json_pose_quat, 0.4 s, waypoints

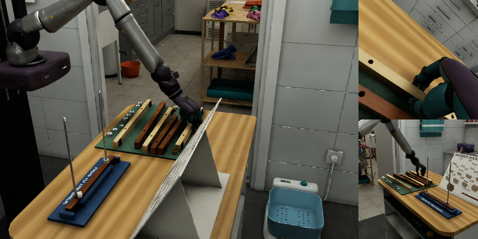R 683 94 31, -2 0 -100, 100 1 -2, 13, tips 15 33 124, 23 61 125, 6 61 125, -10 40 60, -21 40 54. Base. Camera 1011 -1160 689, -26 86 -44, 96 28 0
{"arm": {"position": [0.683, 0.094, 0.031], "rotation": [0.004, -0.703, -0.711, 0.007], "gripper": 0.013, "thumb": [0.015, 0.033, 0.124], "index": [0.023, 0.061, 0.125], "middle": [0.006, 0.061, 0.125], "ring": [-0.010, 0.040, 0.060], "little": [-0.021, 0.040, 0.054]}, "base": [0.000, 0.000, 0.000]}

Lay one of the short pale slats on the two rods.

{"arm": {"position": [0.683, 0.093, 0.053], "gripper": 0.000, "thumb": [0.017, 0.046, 0.119], "index": [0.022, 0.054, 0.123], "middle": [0.006, 0.054, 0.122], "ring": [-0.010, 0.041, 0.057], "little": [-0.021, 0.041, 0.052]}}
